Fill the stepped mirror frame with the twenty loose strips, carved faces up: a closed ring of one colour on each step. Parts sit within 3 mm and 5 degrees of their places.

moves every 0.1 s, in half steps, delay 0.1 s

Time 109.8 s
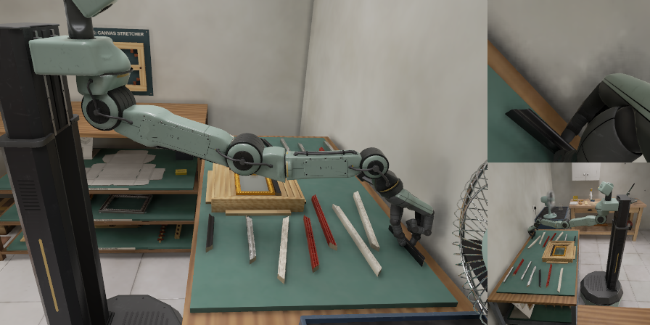C524 R624648450506597475600496508002t519540648i522571650m508551586r487548576e506595471

Ri502483494m500500496r500500497
Rt502516495m500500496r500500497
Rm500500496r500501497
hold
R500494500m500500497r500501497
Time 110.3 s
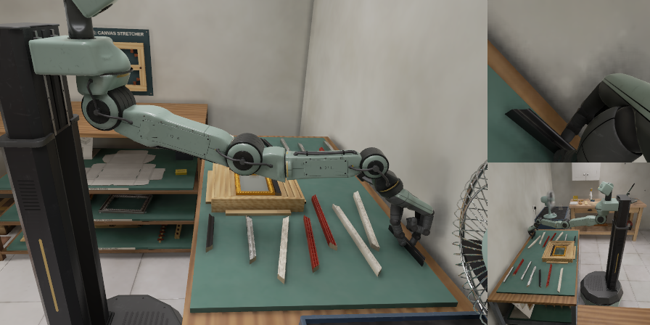C524 R624648450506597475600496508002t519540648i522571650m508552580r487549571e506595471

R500486500e500488500
R500476500m500501498r500501498e500476500
R500466500e500468500
R497458501t503516495m500502499r500502499e500468500
R500454500e497462501
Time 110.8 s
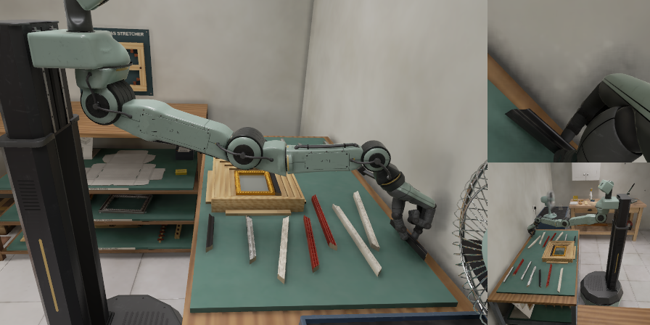C524 R624642450506597475600496508003t519540648i522571650m508553577r487550568e506590471

R500460500e500462500
R500464500e500464500
R500466500e500466500
R500466500e500466500
R500466500e500466500
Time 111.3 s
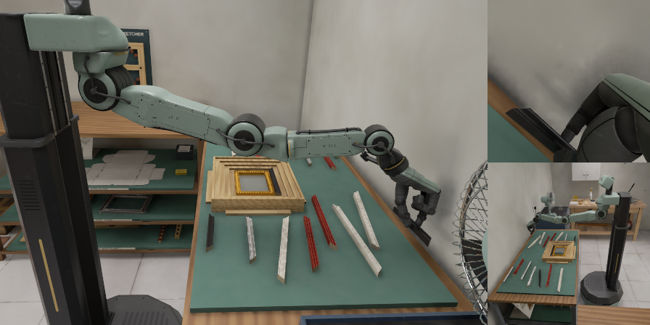C524 R624631450506597475600496508004t520540648i522571650m508554576r487552568e506581471

R500468500e500468500
R500468500e500470500
R500470500e499470502
R500470500e499470502
R499470502e499470502
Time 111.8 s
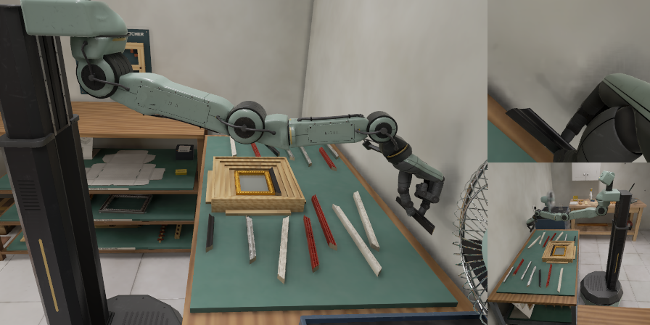C524 R624622450506597475600496508004t520540648i522571650m508554576r487552568e506572471

R500468500e499468502
R500468500e500468500
R498468499e500470500
R500466500e500466500
R500468500e500466500
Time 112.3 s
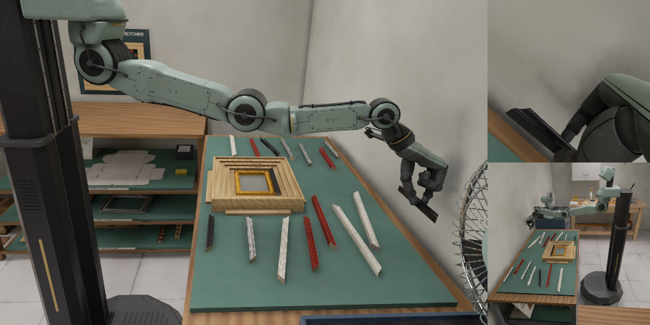C524 R624614450506597475600496508004t520540648i522571650m508554576r487552568e506563471

R500468500e500468500
R500470500e499470502
R500468500e500470500
R500470500e499470502
R500470500e499470502
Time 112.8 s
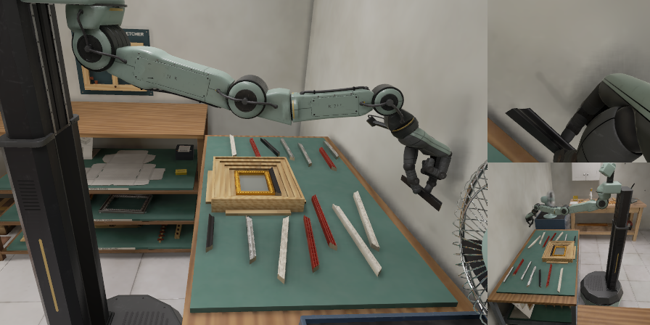C524 R624605450506597475600496508004t520540648i522571650m508554576r487552568e506554471

R500470500e499470502
R500470500e499470502
R500470500e499470502
R499470502e499470502
R499468502e499468502
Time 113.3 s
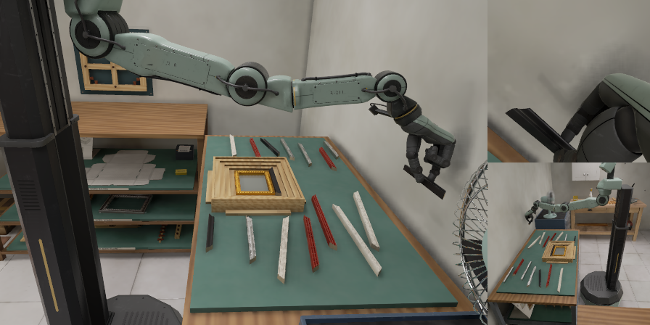C524 R624597450506597475600496508004t520540648i522571650m508554576r487552568e506546471

R500466500e500466500
R498468499e500468500
R498474499e498466499
R500484500e500472500
Re500486500
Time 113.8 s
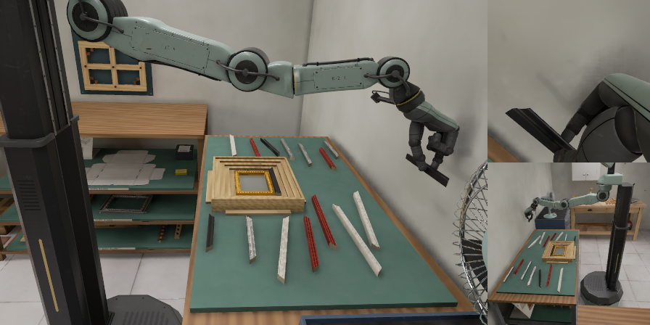C524 R624589450506597475600496508004t520540648i522571650m508554576r487552568e506537471

R500498500
hold
hold
hold
R493500503500496500500
R485504510500494500500t504517495m500500499
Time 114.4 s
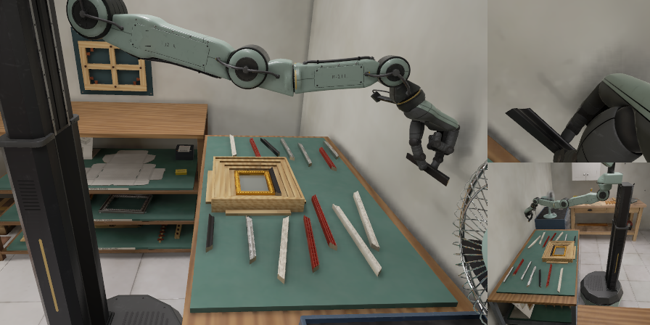C524 R624588450506597475600496508004t520540648i522571650m508554576r487552568e506535471

R473512514500490500500
R465516519500486500500
R460518520500484500500
R456516523500484500500
R444522527499480502500
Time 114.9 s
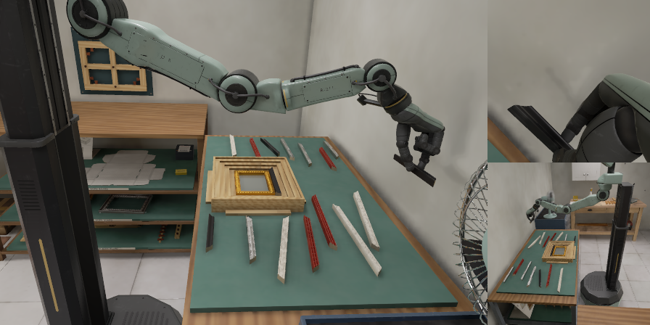C524 R616591454509596475598496519004t521540648i522571650m508554575r487552568e499553472

R433528534499474502500
R425532539502470501500
R415536544502466501500
R405542550501462503500
R397546555501460503500
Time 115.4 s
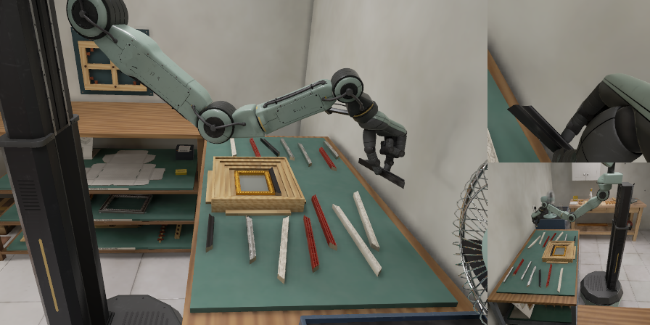C524 R597599464516596478590495543004t521540648i522571650m508554575r487552568e484575473

R394546555501460503500
R393546557501458503500
R394546555502458504500
R394546555502458504500
R394546555501458503500
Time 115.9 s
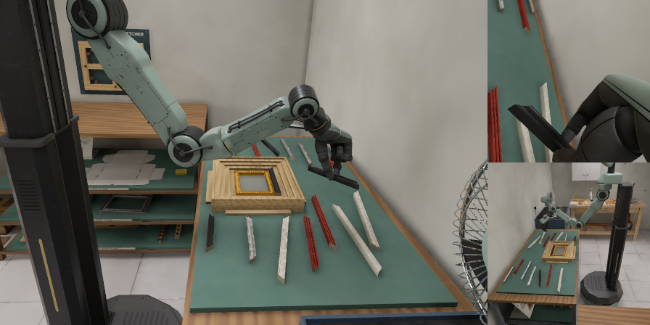C524 R569611479523596485567496574004t521540648i522571650m508554575r487552568e463594476

R394546555501456503500
R394548555502456504500t502516495
R396548556502458504500
R396546556501458503500
R398544553501458503500
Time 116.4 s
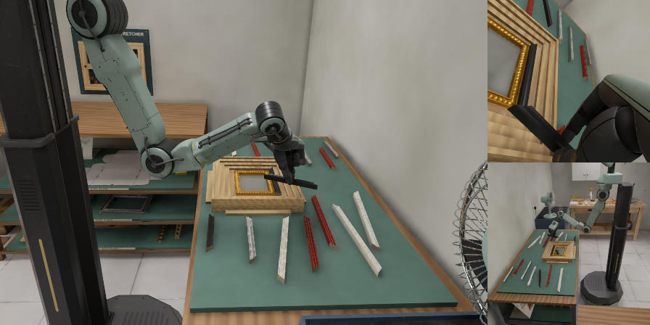C524 R540624495527596495533496594004t521540648i522571650m508554575r487552568e442605480

R405542550501462503500
R425540539501470503500
R449536527502478504500
R475526515
R491518507501496503500
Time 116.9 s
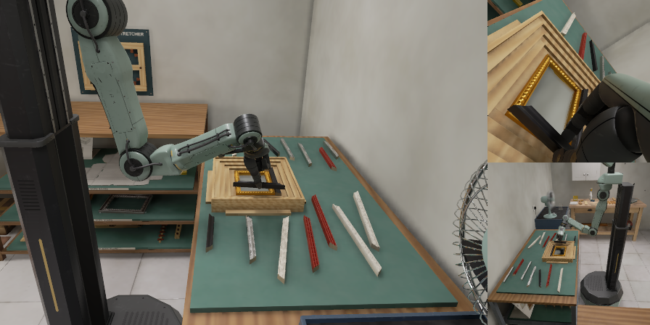C524 R517634507527596503503496600004t521540648i522571650m508554575r487552568e427609484

R499510502
hold
hold
Rt501517495
R500500500498498499500
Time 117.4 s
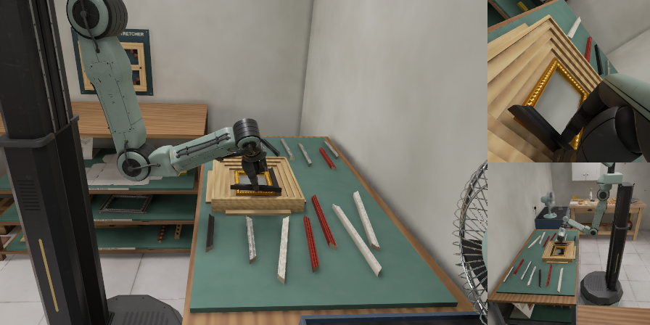C524 R516637508525597504501496600004t521540648i522571650m508554575r487552568e426609484

R501506498491490499500
R503512499486482501500
R503516499488486500500
R502518501493494500500
R499516502
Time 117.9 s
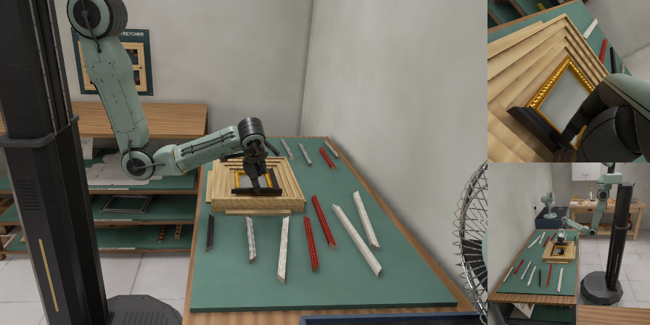C524 R517640507526597498491504600004t520540648i521571650m508554575r487552568e428609485

R498510503498500499500
R500508504
hold
R500502504
R500502504
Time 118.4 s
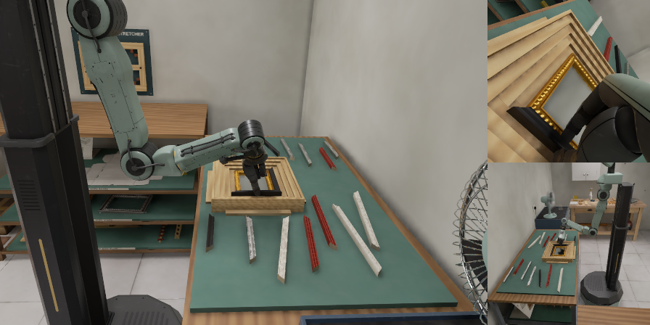C524 R517642508526597497491506599004t520540648i521571650m508554575r487552568e428609485

R500502504504500500500
R499502502512500500500
R501502498512500500500
R504500498511500502500
R502500497509500501500
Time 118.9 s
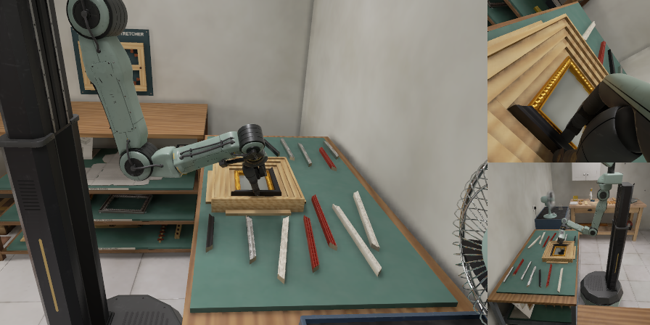C524 R517642509526597504491498600004t521540648i521571650m508554575r487552568e427609485

R498500499
R496500500503500499500
hold
R499502497
R502502497
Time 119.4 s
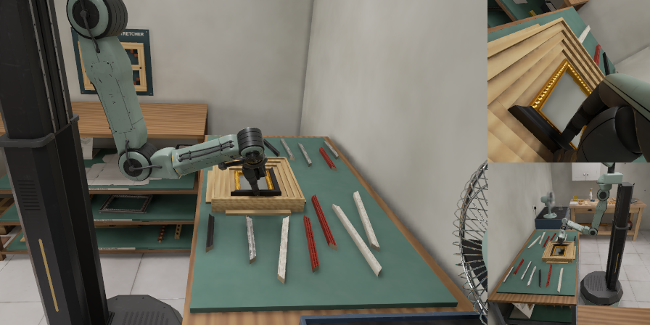C524 R516642508526596508491495599003t520540648i521571650m508554575r487552568e427609484

hold
hold
hold
Rt500508498i501491498
Rt500499500i500499500
Ri500500499
